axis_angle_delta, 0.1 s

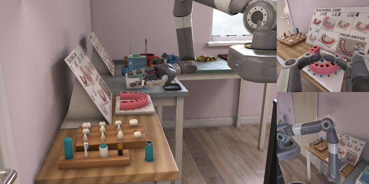R 490 -251 101, 77 61 -19, 62 -79 0, 9, tips 0 -19 158, 30 105 172, 0 14 160, -30 101 173. Base. Camera 410 1018 435, 8 -96 -28, -100 -8 -2

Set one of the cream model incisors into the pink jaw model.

position: 0.0 0.0 -1.3; rotation: -0.11 -0.03 -0.99 0.1; gripper: 0.0; thumb: 0.0 0.3 -0.2; index: 0.0 0.6 -0.4; middle: 0.0 -0.5 -0.3; ring: 0.0 0.0 0.0
base: 0.0 0.0 0.0
